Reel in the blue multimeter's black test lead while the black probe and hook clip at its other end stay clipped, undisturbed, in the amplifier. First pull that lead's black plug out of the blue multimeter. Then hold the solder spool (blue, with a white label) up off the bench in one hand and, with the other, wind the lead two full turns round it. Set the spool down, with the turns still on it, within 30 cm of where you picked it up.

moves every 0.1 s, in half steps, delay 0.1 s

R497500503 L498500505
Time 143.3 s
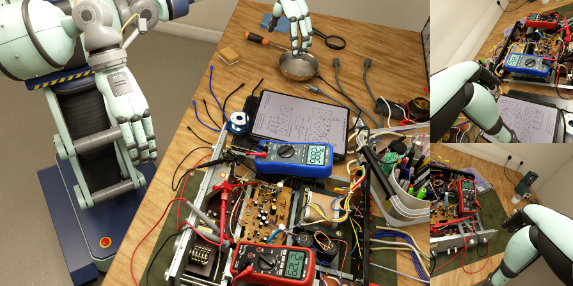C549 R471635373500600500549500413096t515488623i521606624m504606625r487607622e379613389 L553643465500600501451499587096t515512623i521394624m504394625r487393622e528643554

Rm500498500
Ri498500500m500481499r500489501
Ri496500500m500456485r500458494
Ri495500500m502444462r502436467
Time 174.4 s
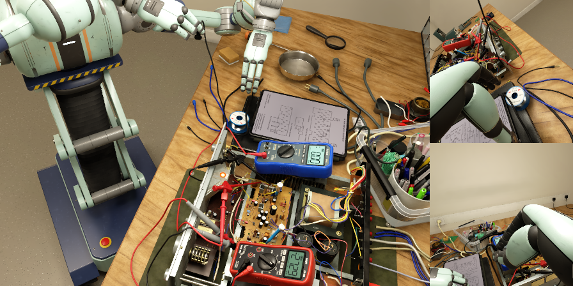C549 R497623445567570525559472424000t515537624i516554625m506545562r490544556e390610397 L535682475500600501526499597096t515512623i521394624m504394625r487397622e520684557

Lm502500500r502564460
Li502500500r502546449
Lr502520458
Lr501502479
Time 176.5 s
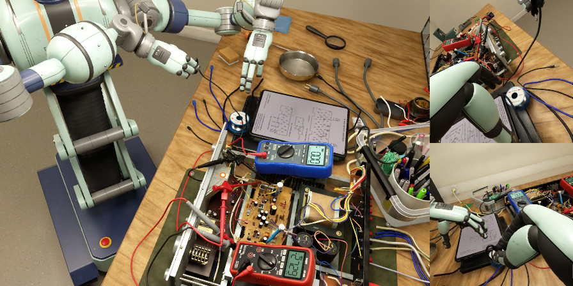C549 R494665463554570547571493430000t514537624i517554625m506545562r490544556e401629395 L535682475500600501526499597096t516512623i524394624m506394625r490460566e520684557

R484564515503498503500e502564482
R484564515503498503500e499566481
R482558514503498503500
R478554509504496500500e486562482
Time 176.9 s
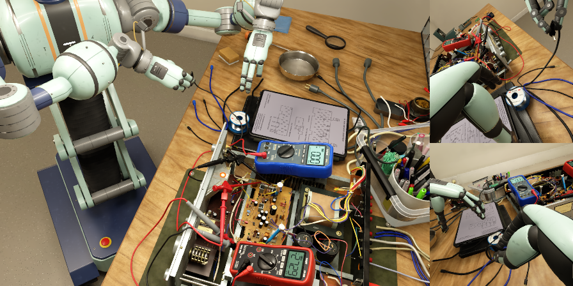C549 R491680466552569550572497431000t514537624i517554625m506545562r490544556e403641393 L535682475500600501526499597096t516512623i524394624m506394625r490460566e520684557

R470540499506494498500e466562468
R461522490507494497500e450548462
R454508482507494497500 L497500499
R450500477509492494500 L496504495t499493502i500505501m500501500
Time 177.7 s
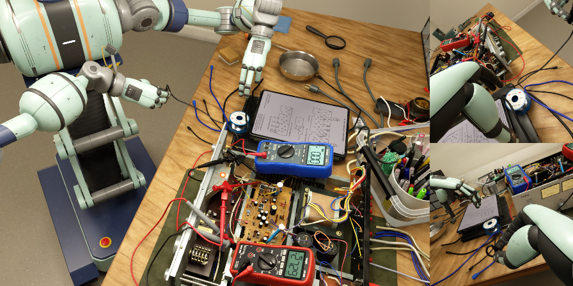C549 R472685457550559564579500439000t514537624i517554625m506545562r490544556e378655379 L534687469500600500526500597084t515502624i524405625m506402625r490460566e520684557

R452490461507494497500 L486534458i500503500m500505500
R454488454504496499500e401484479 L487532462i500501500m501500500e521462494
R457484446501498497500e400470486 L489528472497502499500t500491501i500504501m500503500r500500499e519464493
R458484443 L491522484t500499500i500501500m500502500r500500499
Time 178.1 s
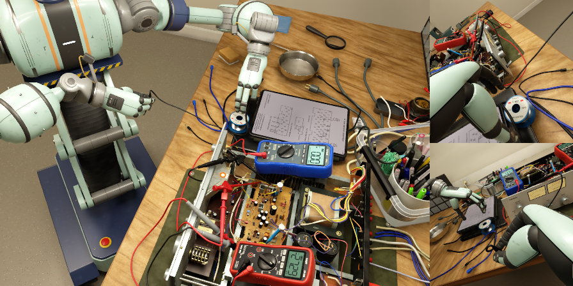C549 R463683448549556567581501441000t514537624i517554625m506545562r490544556e363655375 L531693461500600500526500597077t515498624i524408625m506406625r490460566e522681556

R459482439 L494518490r500499500
R459484439 L493520492r500500501
R460482438 L495516493
R461480440499498503500 L496510495
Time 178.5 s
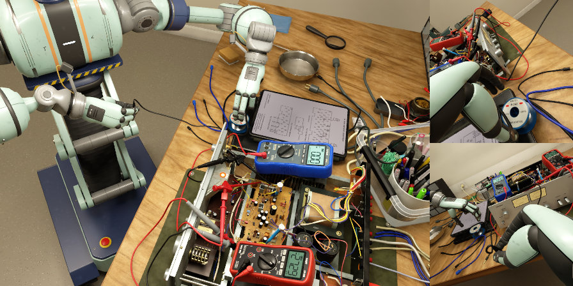C549 R454679434549555567581500441000t514537624i517554625m506545562r490544556e343647375 L530698458500600500526500596074t515497624i524409625m506409625r490459566e523680556

R464478443e441426524
R469476448497500503500t502519493i503482492e455414528
R475480458496498506500t502517494i503483493e477414529
R482484471e493422526
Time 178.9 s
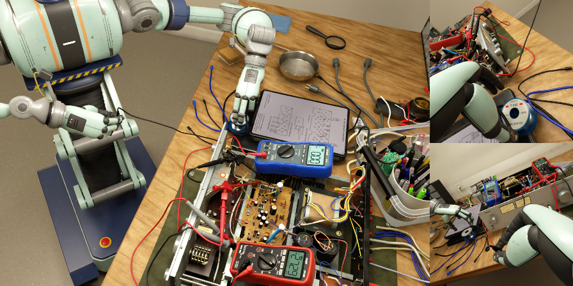C549 R447675422547557567581501442000t514538624i519554625m506545562r490544556e327634380 L530699457500600500526500596074t515497624i524409625m506409625r490460566e523680556

R487486477497498503500t504516495e503432525
R486484475495500504500e501452519 L497500503
R487482473495500504500e494486507
R485482474495500504500e487526494
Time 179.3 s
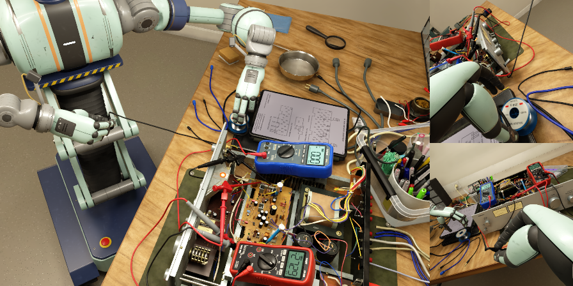C549 R443670413545561566582502442000t513538624i519554626m506545562r490544556e322619387 L530699457500600499526500596074t515497624i524409625m506409625r490460566e523680556

R483484472495498504500e480552487
R479480463496498506500
R475476458494498507500t505516494
R478478466t505518493i501480491
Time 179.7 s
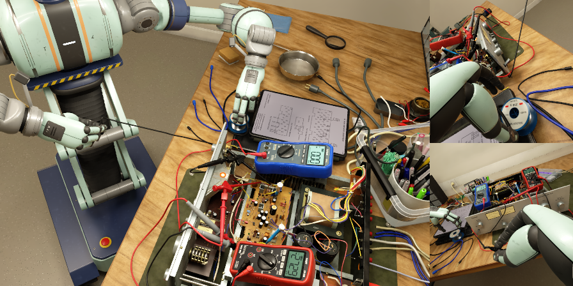C549 R440667406542564564582503443000t514538624i519554626m506545562r490544556e317625386 L530699457500600500526500597074t515497624i524409625m506409625r490460566e523680556

R484482476497500503500t504521491i502477489
R491490488t503525489i503473486
Rt502528486i506471484
Rt501531484i507467481
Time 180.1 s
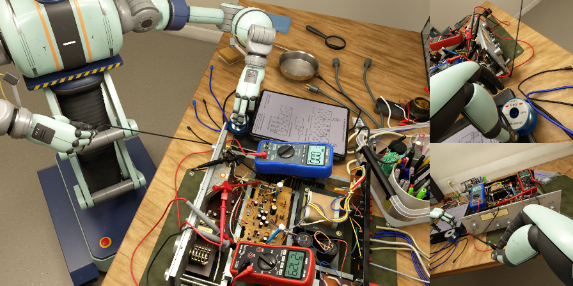C549 R437665401540566563582504443000t518538624i516555626m506545562r490544556e313629387 L530699457500600500526500597074t515497624i524409625m506409625r490460566e523680556

Rt502534482i508464478
Rt501533482
hold
R503508507
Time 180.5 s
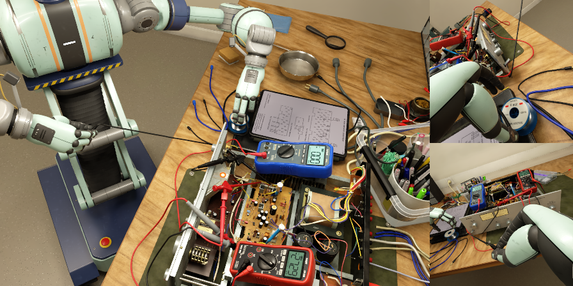C549 R437665401540566563582504443000t518539624i516555626m506545562r490544556e313629387 L530699457500600500526500596074t515497624i524409625m506409625r490460566e523680556

R510522513
R517540521
R526554528t500529486i507468482e549500478
R532564532t500521491i505475487m500501499r500500499e565488479
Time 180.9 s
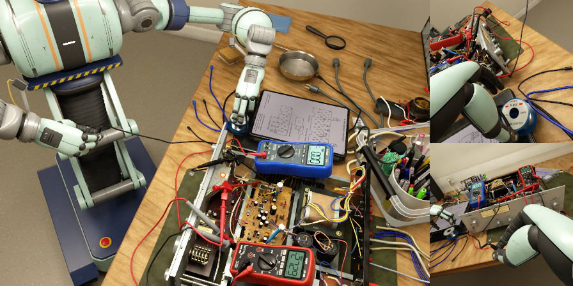C549 R441673404540566563582504443000t515539624i516555625m506545562r490544556e319627385 L530699457500600500526500597074t515497624i524409625m506409625r490460566e523680556

R534568536500498500500t501514495i504481492e573490478
R532566537e569516473
R529564536t505515495i503483493e556552467
R528562532m500499501r500500501e547582466
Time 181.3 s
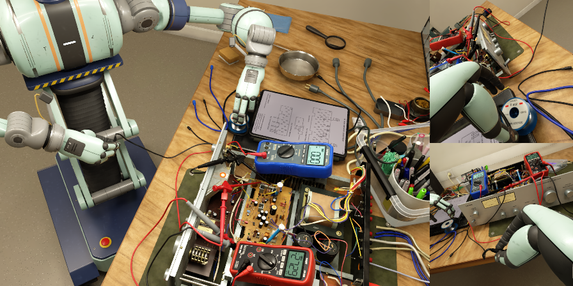C549 R448687410540566564583504444000t512537624i516554625m506546562r490544555e330629380 L530699457500600499526500597074t515497624i524409625m506409625r490460566e523680556

R530566531e544592470
R532568532e549592476
R530566533e547580483
R526558528e543568489
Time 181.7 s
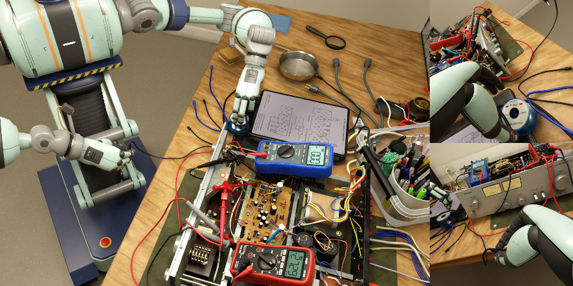C549 R454699415540566564583504444000t512537624i516554625m506545562r490544556e336645376 L530699457500600500526500597074t515497624i524409625m506409625r490460566e523680556

R520546522e535552495 Le512478491
R511532517t505517494e525536499
R504512511e514512499
Re513498499
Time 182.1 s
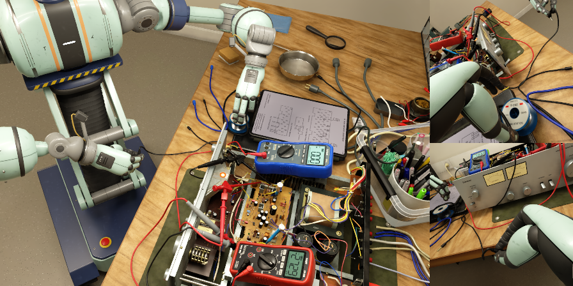C549 R458708418540566564583504444000t512537624i517554625m506545562r490544556e342659375 L530699457500600500526500596074t515497624i524409625m506409625r490460566e523680556

R500500504499500498500
hold
hold
hold
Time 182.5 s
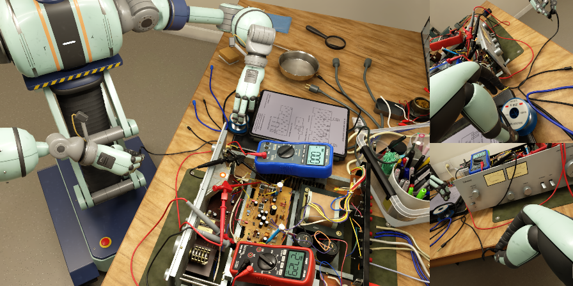C549 R458708418541566563583503444000t512537624i517554625m506545562r490544556e342659375 L530699457500600500526500596074t515497624i524409625m506409625r490460566e523680556

R487500501t506517494
R473500496
R458500493
R451500491e463470504
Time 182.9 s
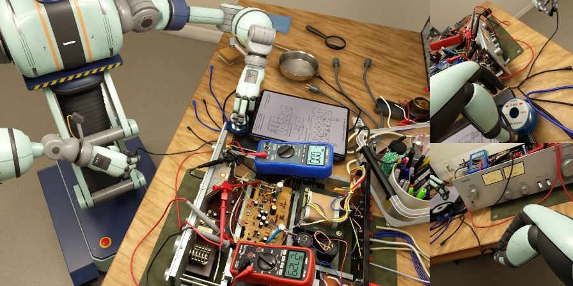C549 R455708417541566563582503443000t513537624i517554625m506545562r490544556e339659375 L530699457500600500526500596074t515497624i524409625m506409625r490460566e523680556

R445502487501500502500
R441502487
R444502488
R447502491
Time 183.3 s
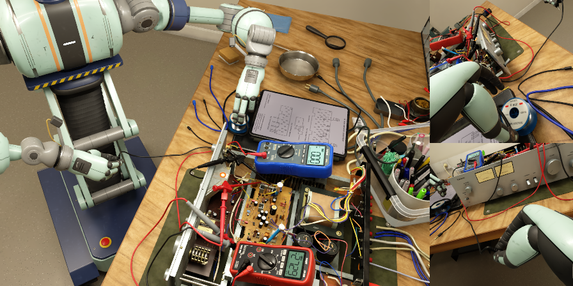C549 R441709413541566563582504443000t514537624i517554625m506545562r490544556e324653378 L530699457500600500526500596074t515497624i524409625m506409625r490460566e523680556

R444502490
R444502490
R444504490
R450504492
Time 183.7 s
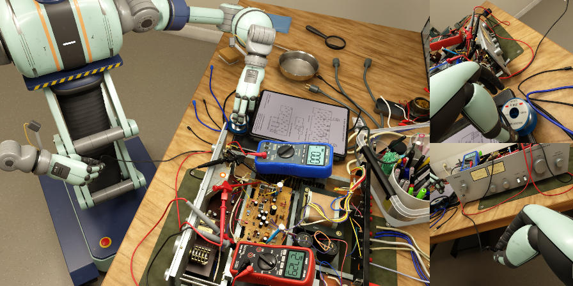C549 R431709410541566563582504443000t514537624i517554625m506545562r490544556e316647382 L530699457500600500526500596074t515497624i524409625m506409625r490460566e523680556

R461502494
R473500496
R485500500499500503500
hold
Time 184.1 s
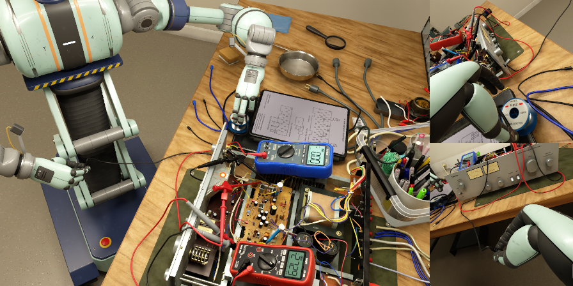C549 R423709407540566563582504443000t514537624i517554625m506545562r490544556e311636386 L530699457500600500526500596074t515497624i524409625m506409625r490460566e523680556

hold
hold
hold
hold
R501502508
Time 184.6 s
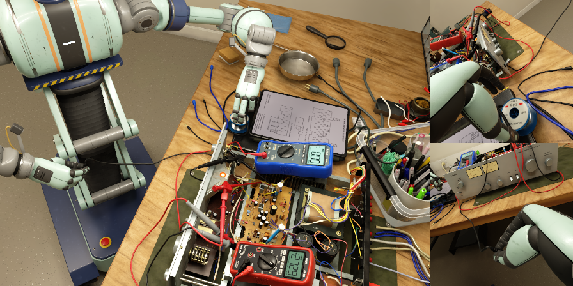C549 R423709407540566563582504443000t514537624i517554625m506545562r490544556e311636386 L530699457500600500526500596074t515497624i524409625m506409625r490460566e523680556

hold
R503502507
hold
hold
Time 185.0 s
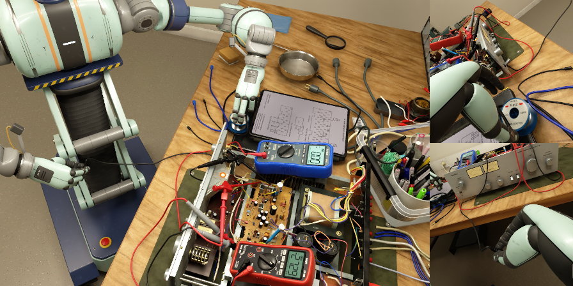C549 R423710408540566563582504443000t514537624i517554625m506545562r490544556e311638385 L530699457500600500526500596074t515497624i524409625m506409625r490460566e523680556

hold
L496504506
L494512507
L492522507501500502500
L492528507
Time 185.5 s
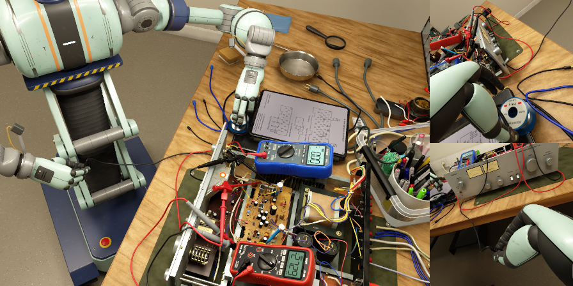C549 R423710407540566563582504443000t514537624i517554625m506545562r490544556e311638385 L530701457500600499526500596074t515497624i524409625m506409625r490460566e522681556

L495528504
L495524504
L497520503
L497516503
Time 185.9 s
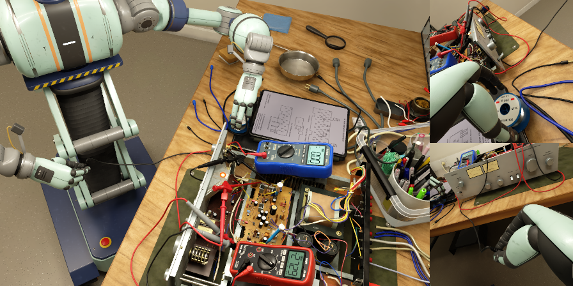C549 R423710407540566563582504443000t514537624i517554625m506545562r490544556e311638385 L529707458499600500526500597074t515497624i524409625m506409625r490460566e520685557

hold
hold
Lt500498500i500502500m500502500
L497498503t500495500i500505500m500505500
L497500503t500495500i500505500
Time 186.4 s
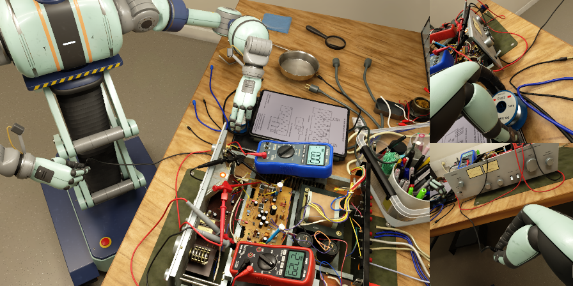C549 R423710407540566563582504443000t514537624i517554625m506545562r490544556e311638385 L529709458500600500526500597072t515497624i524410625m506410625r490460566e520685557

Lt500495500i500505500m500505500
Lt500495500i500505500m500505500
Lt500495500i500505500m500505500
Lt500495500i500505500m500505500
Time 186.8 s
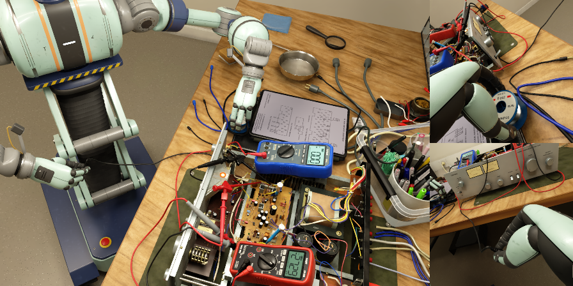C549 R423710407540566563582504443000t514537624i517554625m506545562r490544556e311638385 L529709458500600500526500597060t515491624i524416625m506416625r490460566e520685558

Lt500496500i500505500m500505500
Lt500501500i500505500m500505500
Lt500501500i499500500m500505500
Lt501494500i500502500m500502499r500500499
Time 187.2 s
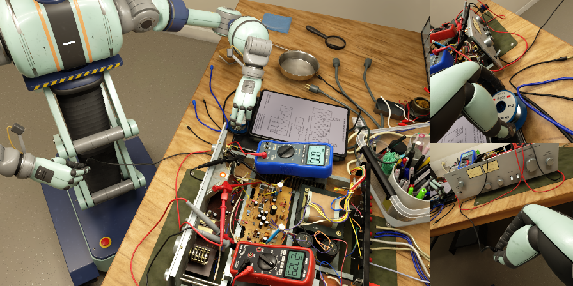C549 R423710407540566563582504443000t514537624i517554625m506545562r490544556e311638385 L529709458500600500526500597053t515488624i524420625m506420626r490460566e520685558

Lt501482498i499506499m500505498r500500497
Lt502473495i499512498m500509497
Lt502474495i499513498m500511497r500500497
Lt502475495i499516498m500512498r500500497
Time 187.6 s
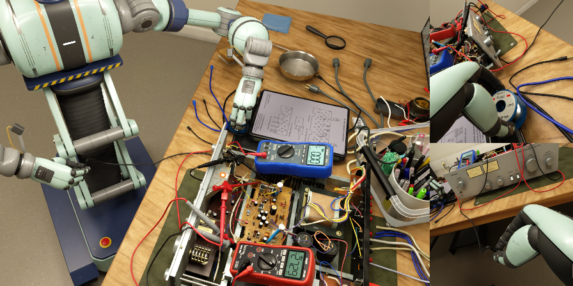C549 R423710407540566563582504443000t514537624i517554625m506545562r490544556e311638385 L529709458499600500526500597047t515484624i523421625m506423624r490460564e520685558

Li499516498m500513498r500500497
Lr500500497
Li499514498r500500497
hold
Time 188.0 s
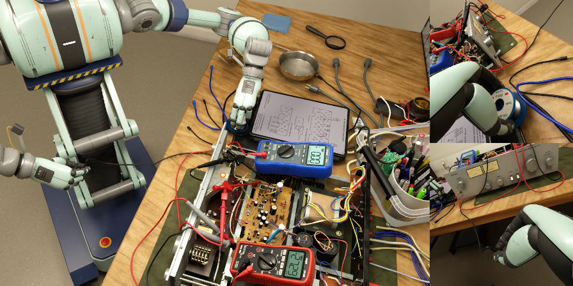C549 R423710407540566563582504443000t514537624i517554625m506545562r490544556e311638385 L529709458500600500526500597043t515482624i524424625m507426625r490460561e520685558

Lt502476495m499510497r500499497
hold
hold
Li498513498r500499499
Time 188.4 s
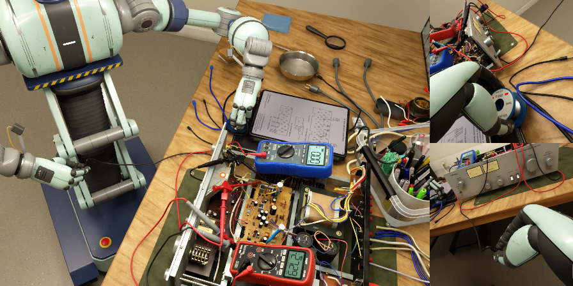C549 R423710407540566563582504443000t514537624i517554625m506545562r490544556e311638385 L529709458500600500526500597042t515482624i524424625m506426625r490459557e520685558

hold
hold
Lr500499499
hold
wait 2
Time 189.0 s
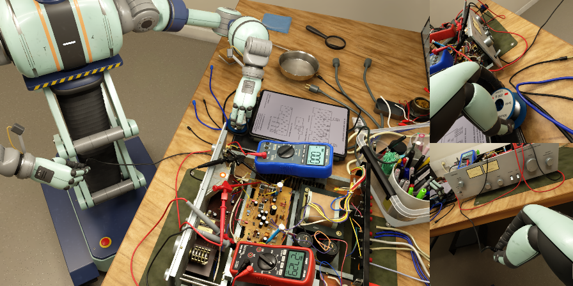C549 R423710407540566563582504443000t514537624i517554625m506545562r490544556e311638385 L529709458500600500526500597042t515482624i523424625m506426625r490457556e520685558

hold
L498494505
hold
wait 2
R507482506 L495492504
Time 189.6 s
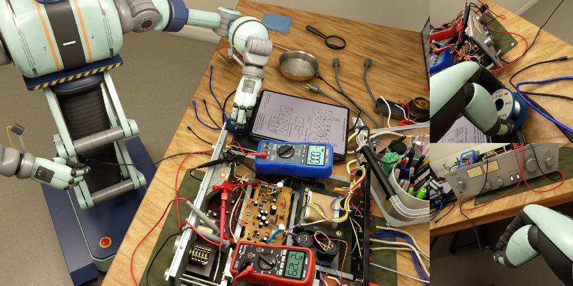C549 R423710407540566563582504443000t514537624i517554625m506545562r490544556e311638385 L529709458500600500526500597042t515482624i523424625m506426624r490457556e520685558

R516462509498502501500 L491488506
R523442510494502502500 L490480506
R529428512493500503500 L485476506
R535416512493500503500 L485470506e519468493
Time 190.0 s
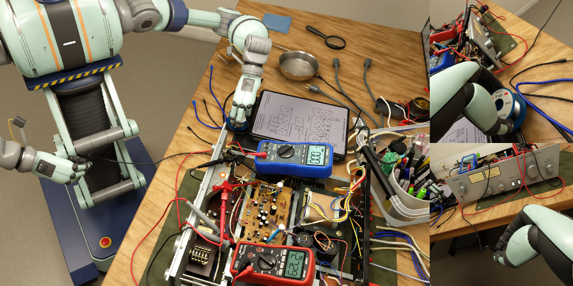C549 R426702408540568562582504443000t514537624i517554625m506545562r490544556e312633386 L528707458499600500526500597041t515481624i523424625m506426624r490457556e520685558

R539412512493502503500e546424508 L483468507
R540410514493502503500e534456504 L480464508
R539412517492502501500t505519493i503482492e529476497 L478458509
R542414520492502501500t505517494i503483493e536478494 L478454509t500479495
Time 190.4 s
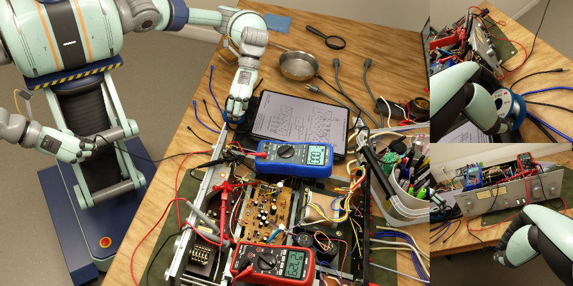C549 R434684409539572557581503442000t514537624i517554625m506545562r490544556e317619389 L525701459500600500526500597038t515479624i523425625m506427624r490457556e521683558

R543416522494502502500t505521492i503480490e545466499 L480454508
R547414526494502502500t505524490i502476487e552454505 L483462507
R548414528494502500500t505522491i501477488e555454508 L488470507
R545420527496500500500t506518493i502482492e552462507 L492482507
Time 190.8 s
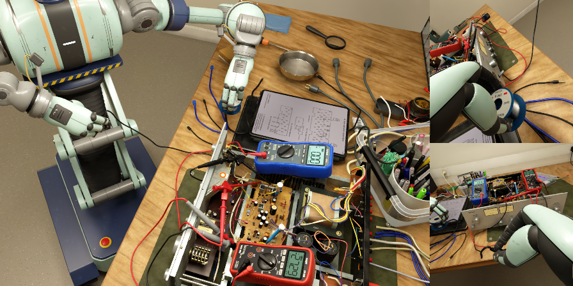C549 R443665412538576553580501440000t514537624i518553625m506545562r490544556e324610391 L521692460500600500526500597038t514479623i523425625m506427624r490457556e522680557

R540426525496500500500t506517494i502484493 L495492504
R532442520t506519493i503483492
R524456516498502501500t504517494i503484493
R512476508
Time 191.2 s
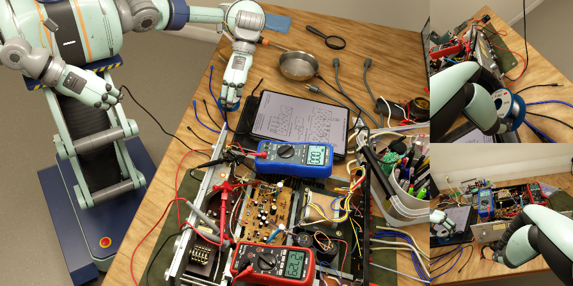C549 R452650417537578550580500440000t516537624i518554625m506545563r490544556e332600395 L521690460500600500526500597038t514479623i523425625m506427624r490457556e523679556

R502492506
Lt503480495i499513497
hold
hold
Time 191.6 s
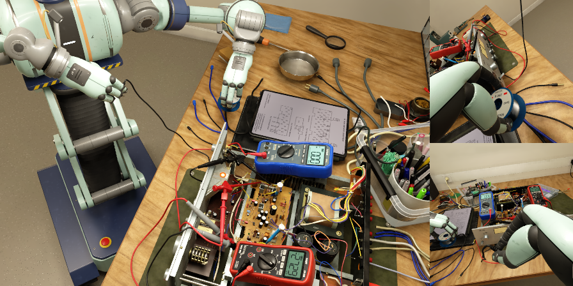C549 R454647418537578549580500440000t516537624i516553625m506545563r490544556e334599395 L521690460500600500526500597038t514479623i523426625m506427624r490457556e523679556

hold
R496498501
hold
hold
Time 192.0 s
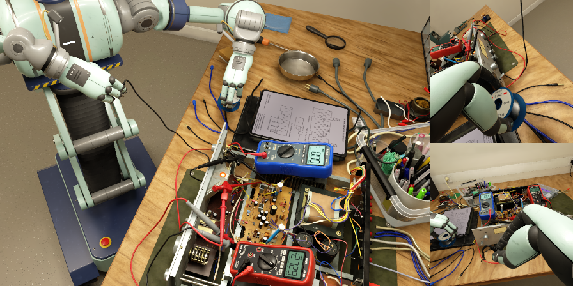C549 R454647418538578549580500440000t516537624i517553625m506545563r490544556e334599395 L521691460499600500526500597037t515479623i524426624m506427624r490457556e523679556

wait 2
R497492503e511504489 L498490505e511468496
R497478503e511490489 L497476503e511456496
R499462503e512476487 L497460503e512440493
R499452503t502518493e512470487 L497448503e512430493
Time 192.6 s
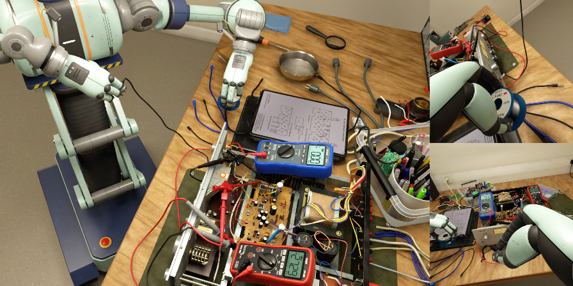C549 R453645418538578550580500440000t516537624i517553625m506545563r490544556e333597396 L521689460499600500526500597037t515479623i524426624m506427624r490457556e523677556

R497448503e512470487 L498444505e513426495
R498450505e512470487 L498448505e513428495
R498454505e512470487 L497452503e511430496
R498460505e514472486 L497458503e511434496
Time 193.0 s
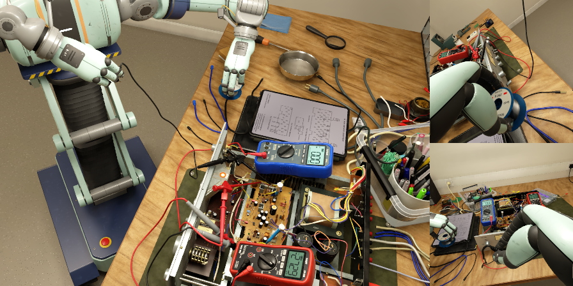C549 R454634418538578549580500440000t515537624i517554625m506545563r490544556e333588396 L521677460500600500526500597037t515479623i524426624m506427624r490457556e523667556

R499460503e514472486 L497458503e511434496
R499460503e514472486 L497458503e511434496
R498458505e512472487 L497454503e511432496
R498462505e514472486 L498460505e511436496
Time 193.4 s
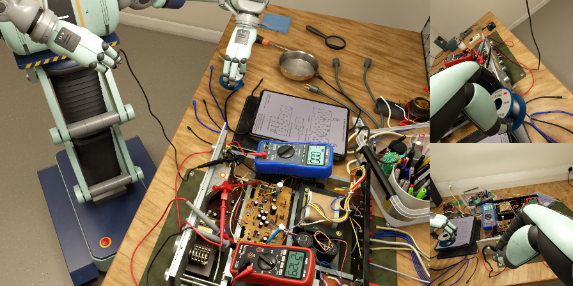C549 R454625418538578549580500440000t515537624i517554625m506545563r490544556e333579396 L521669460500600500526500597037t515479623i524426624m506427624r490457556e523658556

R497474503e514476486 L496472506e507444497
hold
L497496503
hold
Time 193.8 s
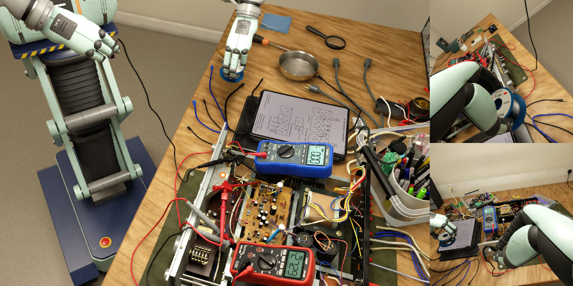C549 R453619418538578549580500440000t515537624i517554625m506545563r490544556e333571396 L521663460500600500526500597037t515479623i524426624m506427624r490457556e522652557

Li498512498m501508498
hold
hold
hold
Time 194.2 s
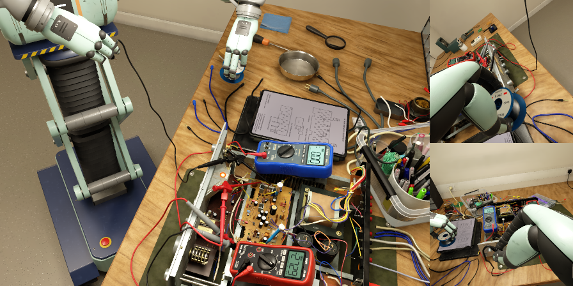C549 R453619418538578550580500440000t515537624i517554625m506545563r490544556e333572396 L521663460499600500526500597038t515479623i523426624m507427624r490457556e522652557

hold
hold
hold
R500498504
R500496506 L491490499494504500500
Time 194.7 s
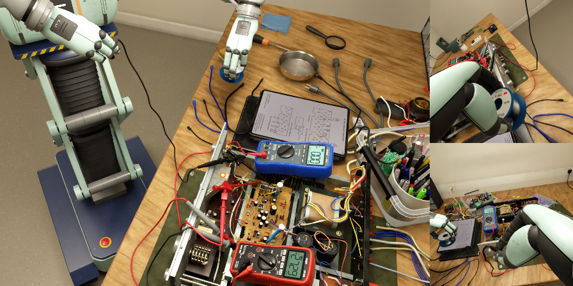C549 R453619418538578550580500440000t515537624i517554625m506545563r490544556e333572396 L521663460500600500526500597038t515479623i523426624m507427624r490457556e522652557

R500496506498500501500 L487484494485506500500
R500496506 L483480490477510501500
R500496506 L480480487473512502500
L476478484471514503500
